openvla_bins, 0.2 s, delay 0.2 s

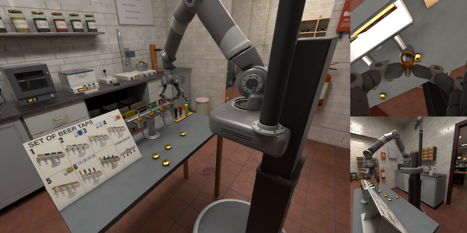R -25 -108 1107, 6 91 42, 97 -16 20, 14, tips 0 -21 158, 30 107 171, 0 16 159, -30 104 173. Base. Camera 1392, -6 -91 -42

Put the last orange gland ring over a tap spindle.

128 133 130 128 128 128 0 128 128 128 128 128 128 128 128 128 128 128 128 128 128 128
